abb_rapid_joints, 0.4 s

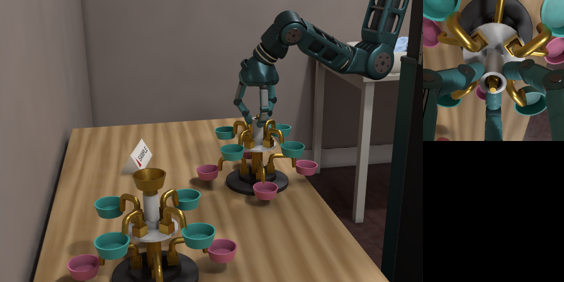R joints 6 7 112 -25 -87 -145, 453 -86 176, 2 -1 -100, -69 73 -1, 24, tips 0 -20 152, 17 10 152, -18 10 152. Torso joints 786. Base. Camera 1191 1026 598, -45 -83 -34, -88 48 -2
MoveAbsJ [6.0,7.3,112.5,-25.0,-86.6,-145.2], vmax, fine, tool0;
g_MoveTo 23.5;
Set_thumb [0.0,-20.1,152.4];
Set_index [17.1,9.9,152.0];
Set_middle [-17.6,10.2,152.1];
Set_torso [785.6];
Set_base [0.0,0.0,0.0];

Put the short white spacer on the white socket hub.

g_MoveTo 27.5;
Set_thumb [0.0,-21.6,152.4];
Set_index [18.4,10.5,152.2];
Set_middle [-18.8,10.8,152.3];
